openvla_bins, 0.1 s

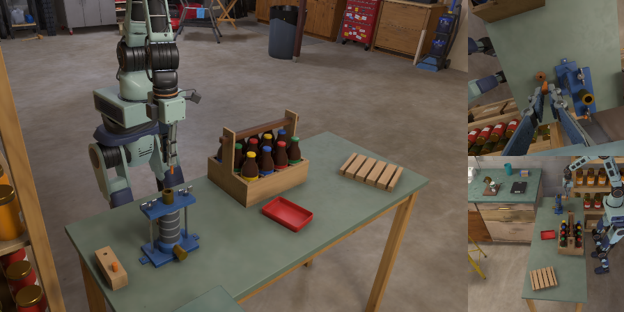R -180 3 1076, -3 87 49, 61 40 -68, 12. Base. Camera 779, 5 -87 -49

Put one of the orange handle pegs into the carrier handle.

140 117 137 128 128 128 0 128 128 128
